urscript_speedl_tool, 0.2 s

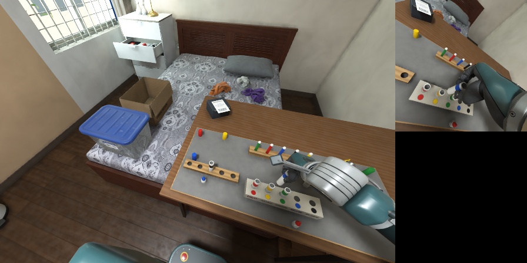R 303 482 223, 0 100 0, 44 0 90, 14, tips 15 31 125, 23 60 125, 6 60 125, -10 42 56, -22 41 51. Base. Camera 1446, 0 75 66, 100 0 0

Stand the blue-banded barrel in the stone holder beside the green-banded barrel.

speedl(in_tool([-0.195, 0.018, 0.011, 0.03, 0.02, 0.65]), a=5)
rq_move(255)
set_thumb([0.000, 0.000, 0.000])
set_index([0.000, 0.000, 0.000])
set_middle([0.000, 0.000, 0.000])
set_ring([0.000, 0.009, -0.003])
set_little([0.000, 0.000, 0.000])
set_base([0.000, 0.000, 0.00])
